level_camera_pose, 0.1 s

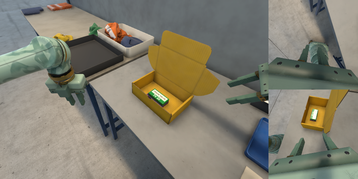R 310 282 264, -47 80 37, 45 -14 88, 63. L -221 375 298, 1 100 0, 100 -1 0, 28. Base. Head 0 46. Camera 515, 0 72 70, 100 0 0
R577571316453580537545486588063 L445594325501600500600499500028 B500500500 E500500

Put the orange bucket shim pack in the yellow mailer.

R591577310451578538543485589066 L445594325500600500600500500028
